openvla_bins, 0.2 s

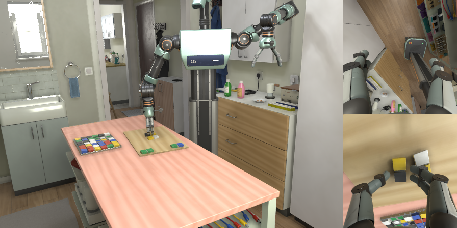R -125 96 1679, 4 96 27, 15 26 -96, 42, tips 0 -30 146, 12 29 147, -12 29 147. L 531 -278 1612, 4 96 26, -100 3 5, 126, tips 0 75 145, 12 -74 147, -12 -74 147. Base. Camera 564, -4 -96 -26

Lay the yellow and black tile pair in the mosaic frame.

127 134 130 128 128 128 64 128 128 128 128 128 128 128 128 128 128 128 128 128 128 128 255 128 128 128 128 128 128 128 128 128 128 128 128
